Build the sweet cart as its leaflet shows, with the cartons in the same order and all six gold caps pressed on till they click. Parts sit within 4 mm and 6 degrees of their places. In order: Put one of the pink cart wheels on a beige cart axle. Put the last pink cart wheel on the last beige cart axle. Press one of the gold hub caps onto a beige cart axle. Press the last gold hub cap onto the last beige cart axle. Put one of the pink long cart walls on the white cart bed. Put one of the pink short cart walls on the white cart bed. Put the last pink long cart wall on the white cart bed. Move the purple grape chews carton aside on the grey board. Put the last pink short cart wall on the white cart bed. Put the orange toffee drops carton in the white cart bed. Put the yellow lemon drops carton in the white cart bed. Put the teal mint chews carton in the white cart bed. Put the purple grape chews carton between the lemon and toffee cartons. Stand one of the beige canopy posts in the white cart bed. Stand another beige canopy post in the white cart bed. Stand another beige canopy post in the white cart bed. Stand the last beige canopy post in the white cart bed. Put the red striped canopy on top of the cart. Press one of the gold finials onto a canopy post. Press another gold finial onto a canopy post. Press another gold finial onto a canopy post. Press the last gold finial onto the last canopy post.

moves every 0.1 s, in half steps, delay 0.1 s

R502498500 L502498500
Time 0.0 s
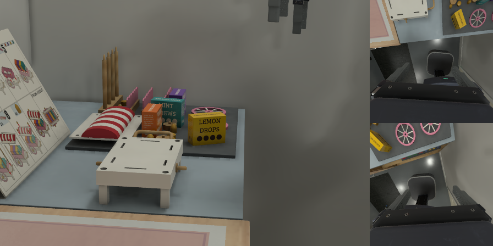C516 R578550632500600500529500596110e652466639 L550533539500600500529500596110e612464492

B503502505
B512508517
B524517534
B534525548
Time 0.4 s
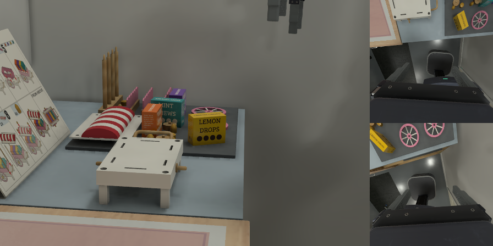C516 R575550630500600500527500596110e648466638 L549533537500600500526500596110e611464491

B541530559
B545533566
B544533565
B542532562
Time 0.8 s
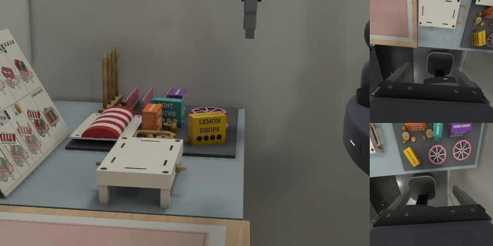C516 R539550602500600500508500600110e614466627 L531533506500600500507500600110e603465476

L506498499 B537528554
B527520540
R507498503 B516511524
hold
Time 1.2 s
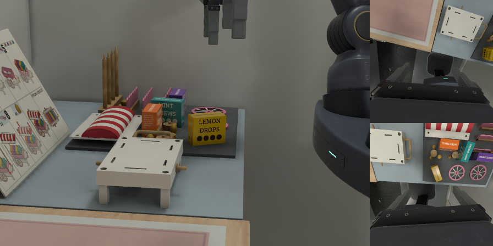C516 R517550577501600500493500600110e586466612 L524534480500600500493500600110e599464460

hold
hold
hold
hold
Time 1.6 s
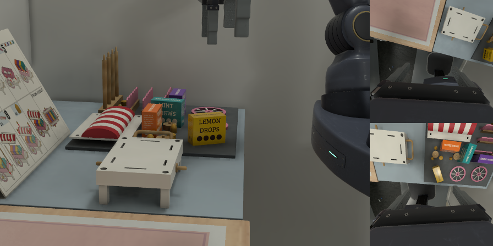C516 R517550577500600500492500600110e583466610 L524533481500600500492500600110e599464459

hold
hold
hold
R502506500e498508500 L502506500e498508500
R502520500e498522500 L502520500e498522500
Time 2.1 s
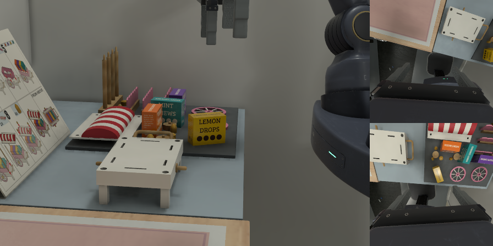C516 R517550577500600500492500600110e583466610 L524533480500600500492500600110e598464459

R502536500e498536498 L502536500e498536500
R502548500e498542498 L502548500e498542500
R502552500e496544499 L502552500e498542500
R502548502e496544501 L502546502e498542500
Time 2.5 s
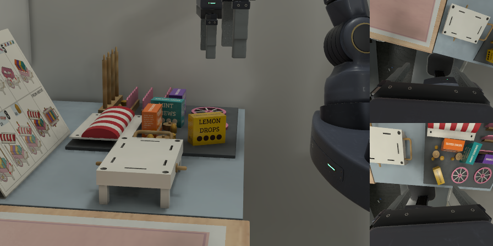C516 R517557576500600500492500600110e583472610 L524541480500600500492500600110e598471459

R502540502e500542500 L502540502e498542500
R502536500e500542500 L502538500e500542500
R502534500e502542500 L502534500e500542500
R502526500e504538499 L502524500e500538500
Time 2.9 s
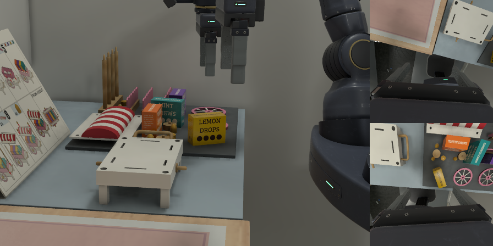C516 R517568577500600500492500600110e582482610 L524552480500600500492500600110e598480459

hold
R502498500
hold
hold
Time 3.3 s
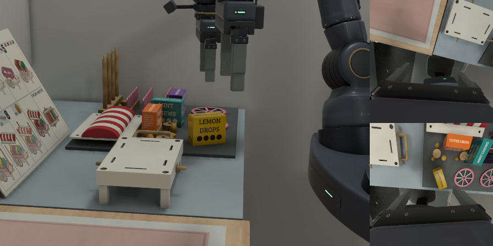C516 R517570576500600500492500600110e583486610 L524554480500600500492500600110e598485459

hold
R502490500498492500500 L489490508500500502460
R502478502496482501500 L472480518500502502460
R501468508496474503500 L443488535501504504460
R502462514494468503500 L416504547499506506460
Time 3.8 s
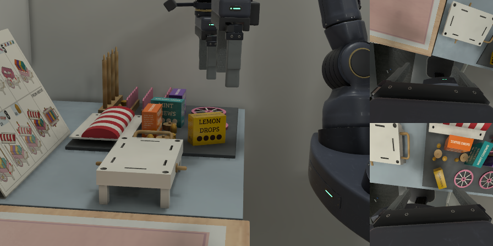C516 R517568577500600499486501599110e584486610 L521552482499600500493500600102e596485460

R504466524492464503500 L407518554499506506460
R505472532492462503500 L405526557501506508460
R506482540494462503500 L405530557501506508460
R506492542494464503500 L407532552499506508460
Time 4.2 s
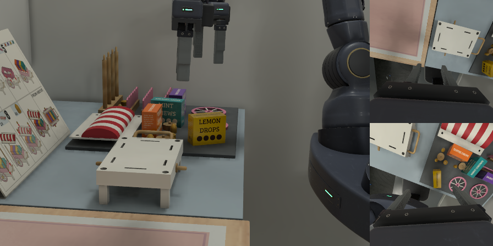C516 R517561581499600493460505592110e590486612 L501555493495600500497500600044e577489467

R504498542494462503500 L407536552500506510470
R504502542492462501500 L411540552501506510500
R506506542492464501500 L412548550501506508500
R506510542494464503500 L416558547501506508500
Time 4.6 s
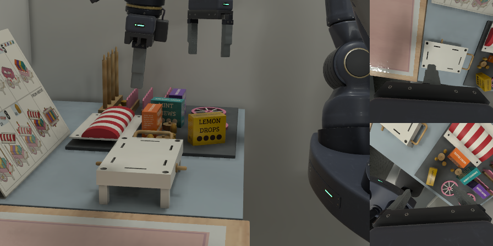C516 R518561591500599488436509576110e593486613 L481563505490600500502500600000e560497476

R506512542494462503500 L424568544499506508500
R506512540494462503500 L433578538500506510500
R506516540494462503500 L448588530501506510500
R508520537492464503500 L466586517501506508500
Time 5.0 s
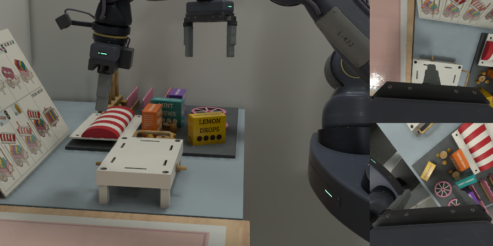C516 R519563600502599483417511555110e594486614 L464578515485599501506500600000e545510486

R507524533492464503500 L483566507501504506500
R507528531494462503500 L494546501501502504500
R506530529494462503500 L500520498
R506532527494462503500
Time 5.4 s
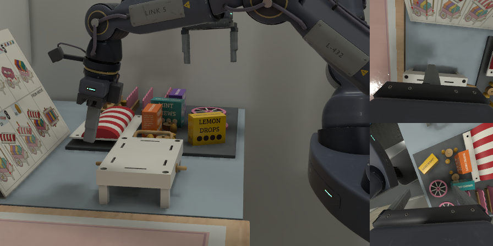C516 R520569608505598479405511529110e591486615 L459593517482598502509500600000e540516488

R506536523494462503500 L502498500
R505538519492462503500
R505538518492464503500
R504538516495464505500
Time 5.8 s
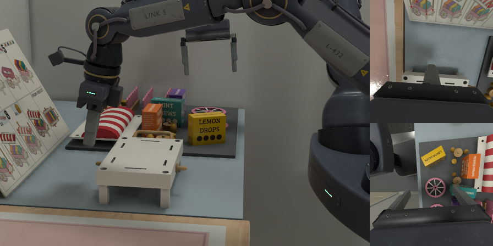C516 R520577613510596476401510500110e586488617 L458593518481598502509500600000e540516488

R506540511494464503500
R505540509494464503500
R503542508494462503500
R505544505494462503500
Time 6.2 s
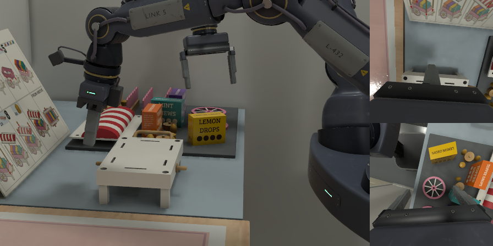C516 R521586617515595474404507473110e580491619 L458593518481598502509500600000e540516488

R505542505492464503500
R505542505492464503500
R504538501494466503500
R504530499496472503500
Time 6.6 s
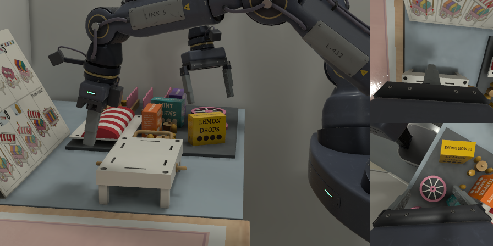C516 R522594618519594474414504450110e573495622 L458593518481598502509500600000e540516488

R504524499496478503500
R504520499496482503500
R502510500
R502502498
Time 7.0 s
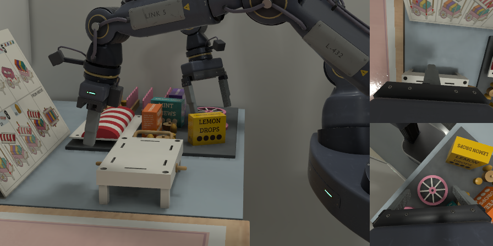C516 R522601618523594475426500433110e569497624 L458593518481598502509500600000e540516488

R502498498
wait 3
R502496498
L503498495
hold
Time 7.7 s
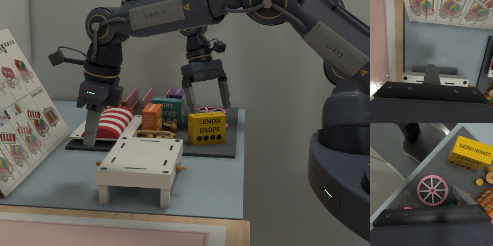C516 R522602618523594475427500432110e569498624 L458593518481598502509500600000e540516488

hold
R502498498
hold
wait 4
R502520498 L502508500
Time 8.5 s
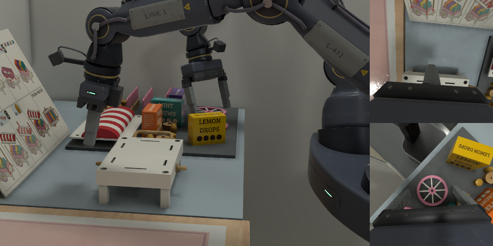C516 R522602618523594475427500432110e569497624 L459593517481598502509500600000e540516487

R502540498 L502520500
R502546498 L502538498
R502538498500500500460 L502548498
R502522498502500500460 L504542497
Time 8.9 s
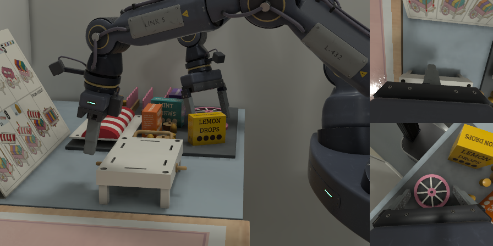C516 R522609618524594475427500432110e565500625 L459598517481598502509500600000e539518488

R502506500502500500460 L504528497
L504514497
L502504498
R502498498500500502460
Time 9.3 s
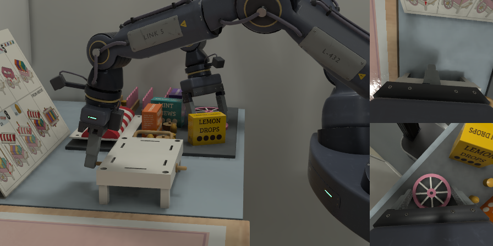C516 R522612618524594475427500432099e563502626 L459605517481598502509500600000e538520488

R502498498500500502490
R502498498500500500490
R502498500500500500490
hold
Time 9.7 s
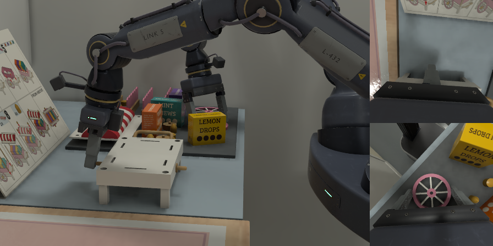C516 R522612618523594475427500432099e564501626 L459605517481598502509500600000e538520488

hold
R502498498
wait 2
R502486498
R502468498500498502500
R499438494506494513500
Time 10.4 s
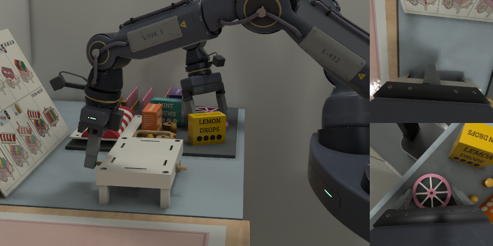C516 R522610618523594475427500431099e564501626 L459605517481598502509500600000e538520488

R498414486512490525500
R497406466515488530500
R498412446515488532500
R499428427517488532500
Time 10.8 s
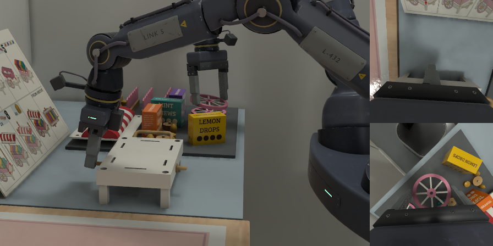C516 R521593613507599485433493426099e579491620 L459605517481598502509500600000e538520488

R499442413517486532500
R500462405515486532500
R501474399515488532500
R501484397515488532500
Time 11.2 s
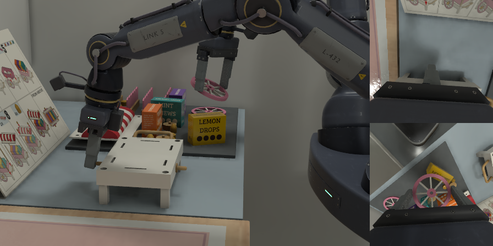C516 R520582594484599497443488419099e595486614 L459605517481598502509500600000e538520488

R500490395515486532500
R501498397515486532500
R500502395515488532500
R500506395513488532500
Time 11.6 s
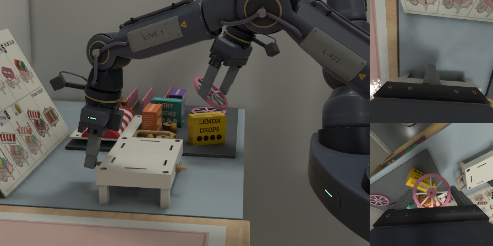C516 R520581574463593505454486412099e594486613 L459605517481598502509500600000e538520488

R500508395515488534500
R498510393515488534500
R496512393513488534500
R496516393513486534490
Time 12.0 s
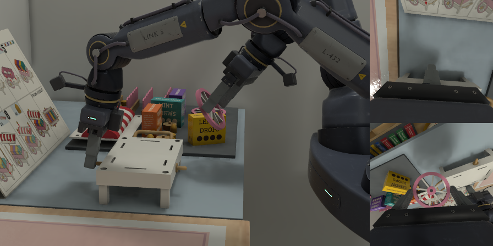C516 R520583549438578511467487406088e575487603 L459605517481598502509500600000e538520488

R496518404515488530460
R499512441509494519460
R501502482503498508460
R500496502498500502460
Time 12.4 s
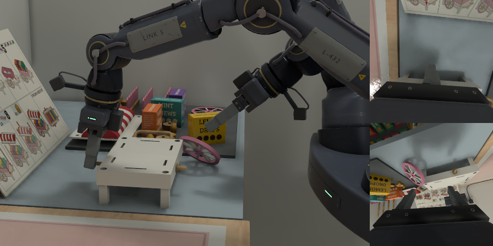C516 R519586532425565512475490404076e560492579 L459605517481598502509500600000e538520488

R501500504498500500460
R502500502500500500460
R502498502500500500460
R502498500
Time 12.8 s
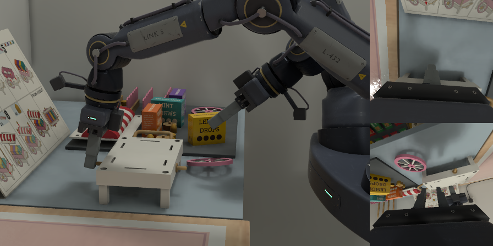C516 R519586532425565512476489404018e560492579 L459605517481598502509500600000e538520488

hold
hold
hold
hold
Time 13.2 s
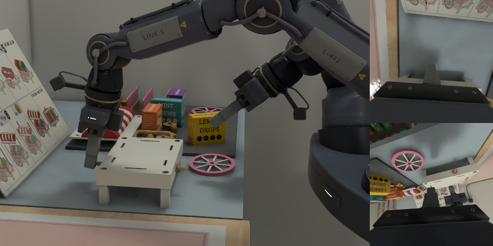C516 R519586532425565512476489404000e560492579 L459605517481598502509500600000e538520488

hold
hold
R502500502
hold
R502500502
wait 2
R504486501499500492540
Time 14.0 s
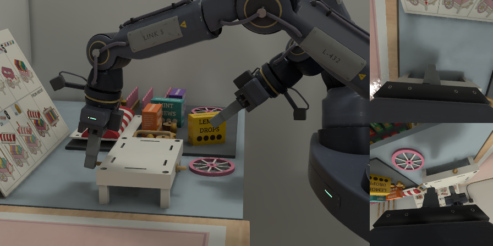C516 R519586533425565512475489404000e560492579 L459605517481598502509500600000e538520488

R506470501498500484540
R506454501496500474540
R505444505495500466540
R503438510492498463540
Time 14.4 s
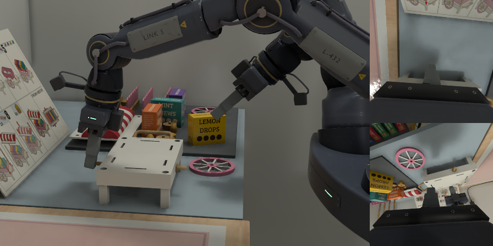C516 R520581533432573511474491404000e564489587 L459605517481598502509500600000e538520488

R504442514492498463540
R498454527493500465540
R493474537493500467540
R494508543493498467540
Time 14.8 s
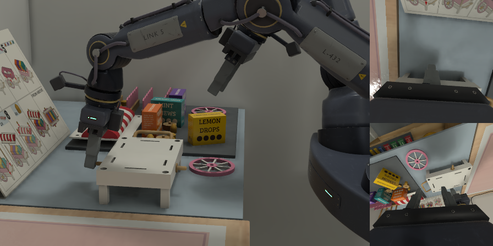C516 R520569536454589506472492404058e572487601 L459605517481598502509500600000e538520488

R496540539493498465538
R498558529492500463500
R503566520492500463500
R508566511495498464500
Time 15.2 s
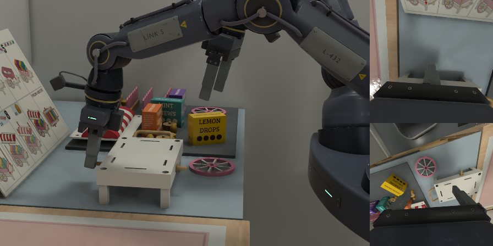C516 R518575545480598500471494404110e569490606 L459605517481598502509500600000e538520488

R509568507494498462500
R509568505492500463500
R509566503493500465500
R510560500493500469500
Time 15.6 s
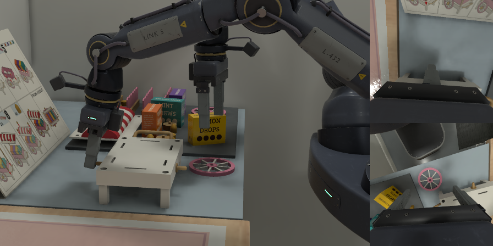C516 R519590546508600495471497404110e555497607 L459605517481598502509500600000e538520488

R510554500494498471500
R508540499496498476500
R506526499498500484500
R504514499
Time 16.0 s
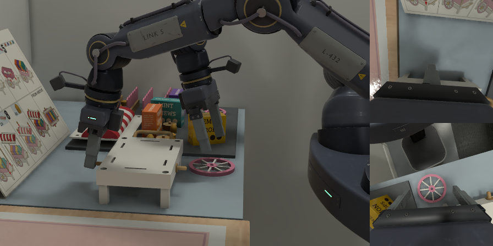C516 R521602547530595491472500404110e544508607 L459605517481598502509500600000e538520488

R502504500500500498500
hold
hold
hold
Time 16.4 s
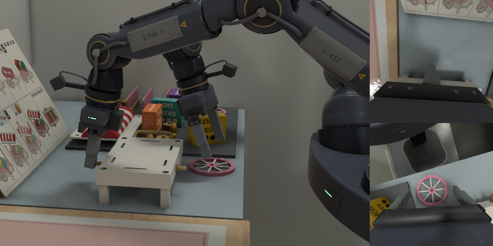C516 R521604546533594490472500404110e542509607 L459605517481598502509500600000e538520488

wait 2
R504520499
R504542499
R502550500
R502542500
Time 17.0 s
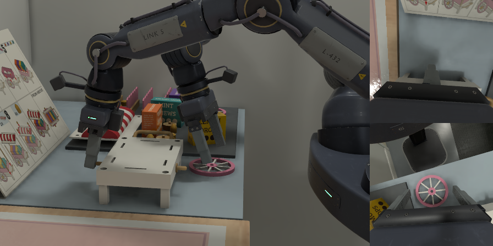C516 R521609546533594491472500404110e540511607 L459605517481598502509500600000e538520488

R502524500
R502506500
hold
R502498500500500500460
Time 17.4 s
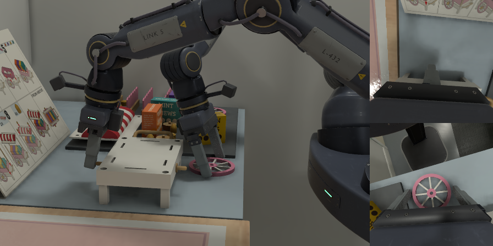C516 R521614546533594490472500404110e537514606 L459605517481598502509500600000e538520488

R502498500500500500460
R502498500500500500460
R502498500500500500460
R502500500500500500490
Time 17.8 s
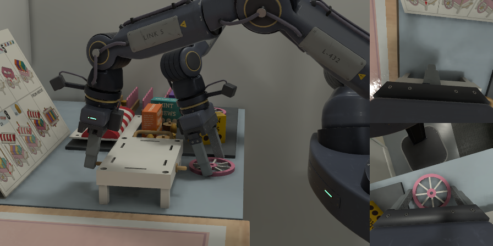C516 R521614547533594490472500404099e537514606 L459605517481598502509500600000e538520488

R502500500500500500490
R502498500500500500490
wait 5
R502486498
R500470498501500504500
R498454498502500516500
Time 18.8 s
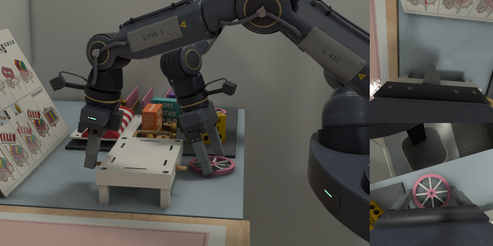C516 R521612546533594490472500404098e538514606 L459605517481598502509500600000e538520488

R496446499506498527500
R495440493507496535500
R496438486508496539500
R497440480508496539500
